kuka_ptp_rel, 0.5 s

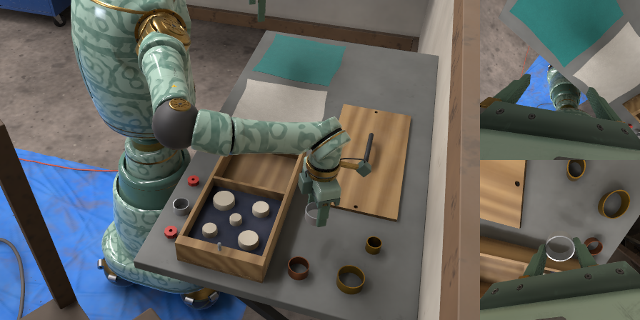R joints 65 97 -69 95 120 -93 27, 350 -591 92, 0 0 -100, 0 -100 0, 51. L joints 105 43 -83 124 141 -118 123, 383 153 208, 0 -1 -100, 1 -100 1, 110. Torso joints 313. Base. Camera 40 -1301 952, 14 72 -68, 98 -20 -1

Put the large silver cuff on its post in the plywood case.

R: PTP_REL {A1 3.66, A2 18.48, A3 -10.19, A4 12.49, A5 0.88, A6 8.83, A7 -9.30}
R: GRIP(43.0)
L: PTP_REL {A1 -0.27, A2 -0.05, A3 -0.03, A4 -0.07, A5 -0.27, A6 0.06, A7 -0.09}
SET_torso({t1 1.2})
